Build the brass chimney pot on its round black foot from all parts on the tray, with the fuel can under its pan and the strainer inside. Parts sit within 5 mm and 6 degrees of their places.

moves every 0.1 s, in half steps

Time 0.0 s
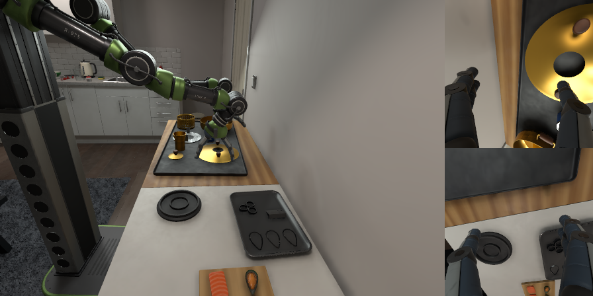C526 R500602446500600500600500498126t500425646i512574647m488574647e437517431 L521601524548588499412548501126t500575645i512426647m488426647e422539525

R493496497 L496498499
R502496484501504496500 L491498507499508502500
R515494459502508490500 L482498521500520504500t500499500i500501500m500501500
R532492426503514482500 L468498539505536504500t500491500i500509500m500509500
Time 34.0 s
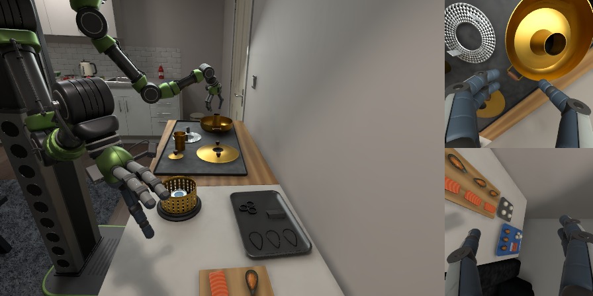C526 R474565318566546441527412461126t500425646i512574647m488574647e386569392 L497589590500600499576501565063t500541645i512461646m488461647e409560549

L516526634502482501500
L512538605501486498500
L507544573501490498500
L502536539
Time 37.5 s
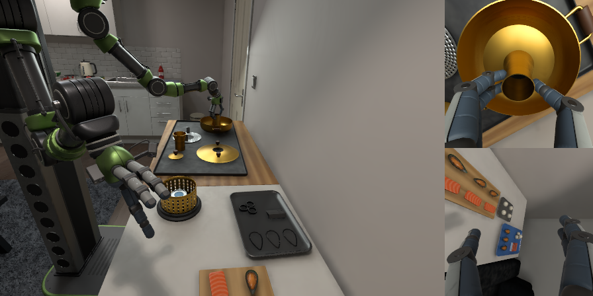C526 R474565318566546441527412461126t500425646i512574647m488574647e385569392 L501610614500600500568500573039t500528645i512472646m488473646e413553558

L496466499
L497436497
L497408486
L495394466
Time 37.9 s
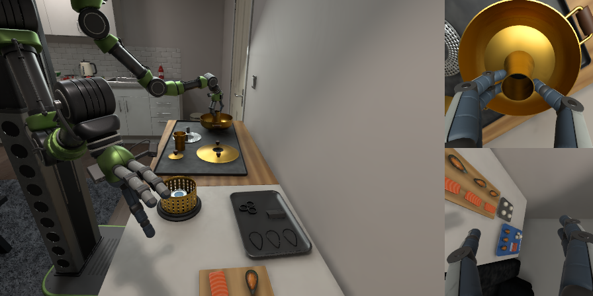C526 R474565319566546441527412461126t500425646i512574647m488574647e385569392 L500602613500600500568500573039t500528645i512472647m488472646e413553557

L488398429500502500500
L481412395500504500500
L477430372500506500500
L476446359500506500500
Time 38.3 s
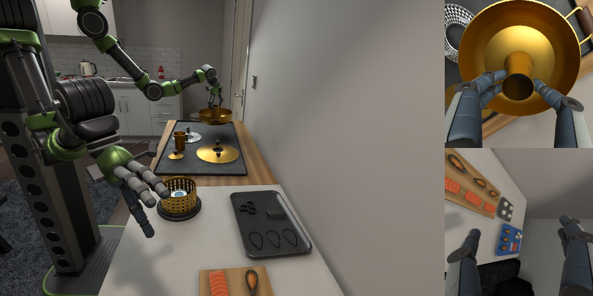C526 R474565318566546441527412461126t500425646i512574647m488574647e385569392 L498591600500600500570500572039t500528645i512472647m488472646e410558551

L475454354500506500500
L474460352500506500500
L472464351499506502500
L472466351499508502500
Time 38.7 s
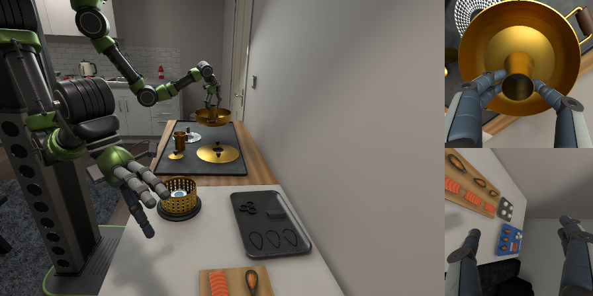C526 R474565318566546441527412461126t500425646i512574647m488574647e385569392 L494584574500600500572500569039t500528645i512472647m488472646e406563541

L474468352
L475470350500508500500
L474472352498506499500
L474472352498506499500
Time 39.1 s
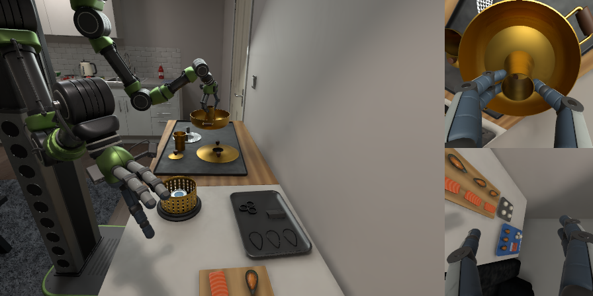C526 R474566318566546441527412461126t500425646i512574647m488574647e385569392 L491581550500600500575499566039t500528645i512472647m488472646e402566532

L474472352498506499500
L474474352500506500500
L474474352499506502500
L474476352499508502500
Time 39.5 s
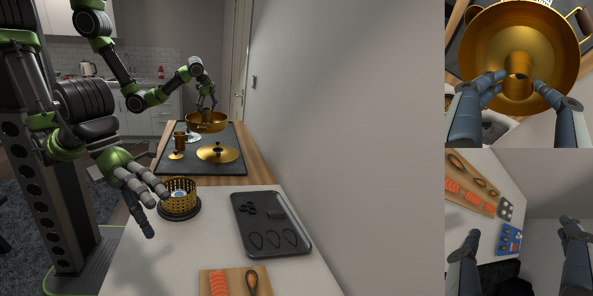C526 R474566318566546441527412461126t500425646i512574647m488574647e385569392 L487578526500600501577500564039t500528645i512472647m488472646e400568523

L474476352
L474476352498508499500
L473476354498506499500
L473478354498506499500
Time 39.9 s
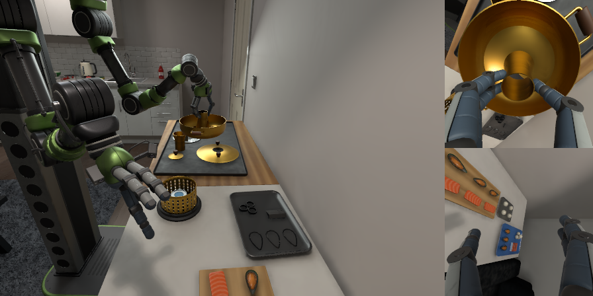C526 R474566318566546441527412461126t500425646i512574647m488574647e385569392 L483575502500600500579500561039t500528645i512472647m488472646e400567514

L473478354500506500500
L473480354500508500500
L474480352
L474482352498508499500
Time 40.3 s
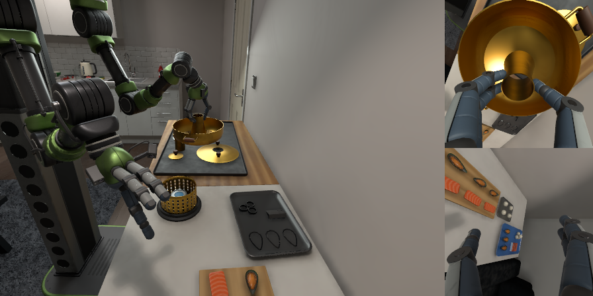C526 R474566318566546441527412461126t500425646i512574647m488574647e385569392 L480573481500600501581499558039t500528645i512472647m488472646e401564504

L473484354
L471486353497506501500
L473486354500506500500
L471490353500508500500
